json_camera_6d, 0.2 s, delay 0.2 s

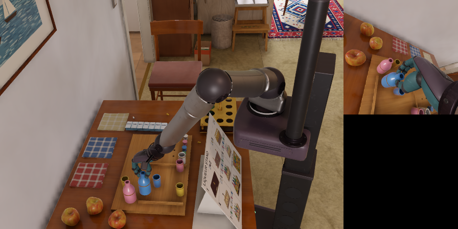R -116 244 1422, 6 79 61, -85 -27 44, 15, tips 15 32 124, 24 63 125, 6 62 125, -10 41 57, -22 41 52. Base. Camera 1200, -7 -79 -61
{"arm": {"position": [-0.116, 0.244, 1.422], "rotation": [-0.516, 0.545, -0.661, -0.854, -0.271, 0.443], "gripper": 0.015, "thumb": [0.015, 0.032, 0.124], "index": [0.024, 0.063, 0.125], "middle": [0.006, 0.062, 0.125], "ring": [-0.010, 0.041, 0.057], "little": [-0.022, 0.041, 0.052]}, "base": [0.000, 0.000, 0.000]}

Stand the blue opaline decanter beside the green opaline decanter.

{"arm": {"position": [-0.072, 0.157, 1.456], "rotation": [-0.491, 0.556, -0.671, -0.869, -0.255, 0.424], "gripper": 0.001, "thumb": [0.016, 0.048, 0.119], "index": [0.022, 0.054, 0.122], "middle": [0.006, 0.055, 0.122], "ring": [-0.010, 0.042, 0.056], "little": [-0.021, 0.041, 0.051]}, "base": [0.000, 0.000, 0.000]}
